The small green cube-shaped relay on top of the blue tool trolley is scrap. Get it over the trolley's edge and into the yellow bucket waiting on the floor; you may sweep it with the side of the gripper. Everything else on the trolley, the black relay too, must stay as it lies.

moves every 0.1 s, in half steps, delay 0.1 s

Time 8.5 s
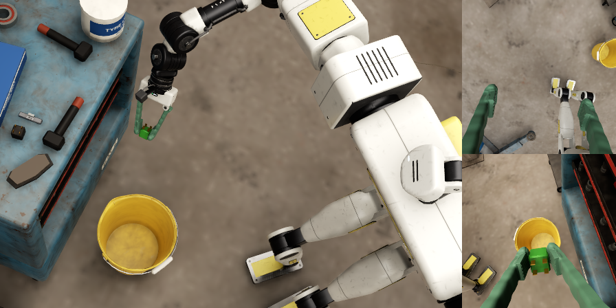C565 R519914435485584448410510543026e589811507 L625790240500600500460500592124e701707235

R503604468504508500500
R504604465505508502500
R503600463507510501500
R502600462507510501500
R501600460508508503500
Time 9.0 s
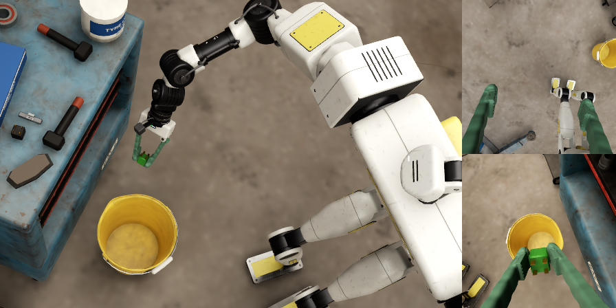C565 R520943426481586452413508549026e591836496 L625790240500600500460500592124e701707235

R501600460510508502500
R501598458510508502500
R502598455510508502500
R503598454512508501500
R503596453512508501500
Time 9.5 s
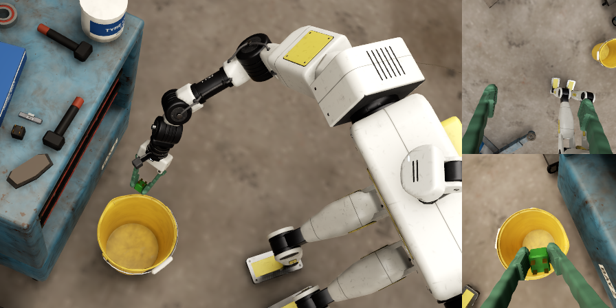C565 R521971413477589460417504555026e591855477 L625790240500600500460500592124e701707235

R504594452512508501500
R504588452513508500500
R502576457513506500500
R503562463510506502500
R503550472507504501500
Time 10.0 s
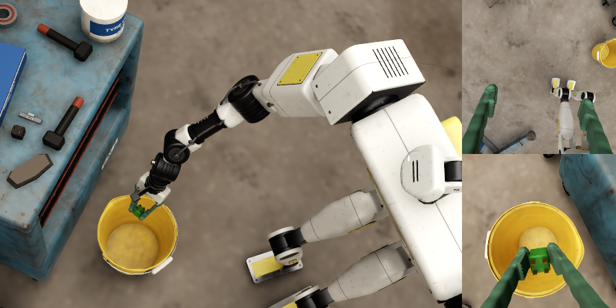C565 R522994400475592471420498560026e589868451 L625790240500600500460500592124e701707235

R502534481507502501500
R500514491
hold
R501500502
R501500502
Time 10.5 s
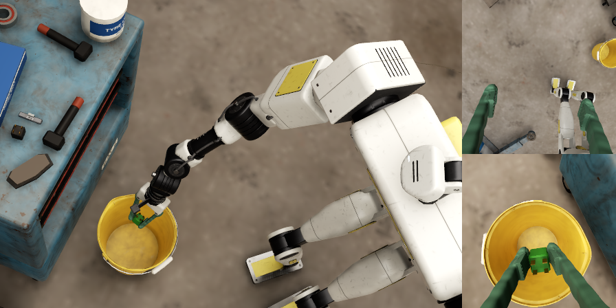C565 R523999397474593475421495561026e587870439 L626790240500600500460500592124e701707235

hold
hold
R503508501e502510504 L500508500e498508501
R505524502e506526504 L500522500e498520501
R505538502e508540498 L500538500e497534499
R503548501500502500500e502544486 L497548499e495540494
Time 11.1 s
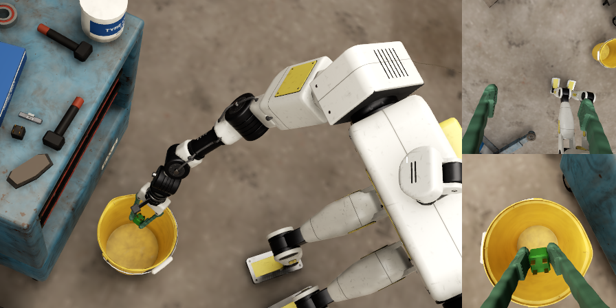C565 R524999397474593475421495561026e588872439 L625792240500600500460500592124e701709235

R500550500e498542481 L497550499500500500500e497542493
R499544498e500542491 L500542500e498540496
R498540501e501542497 L503540501e500540496
R497536499e502540499 L501538502e498538496
R497534499e503540503 L500534500e499536498
